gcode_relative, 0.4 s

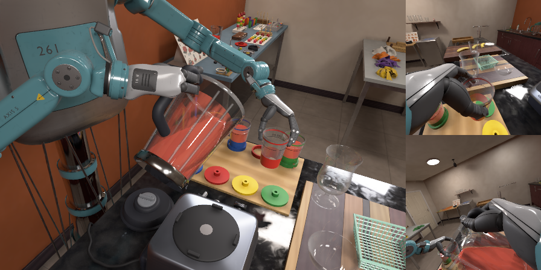R 462 76 425, 2 91 -42, 97 8 21, 0, tips 45 53 117, 21 40 66, 5 40 65. L 537 365 188, 23 -56 -80, -93 -37 -1, 66, tips 15 -6 124, 21 -88 126, 4 -86 125. Base. Camera 793 -310 651, -51 65 -56, 76 64 5

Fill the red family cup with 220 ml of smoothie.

T2 G91 G1 X-34.1 Y-80.5 Z22.6 A-0.1 B-0.1 C2.8 S51.7
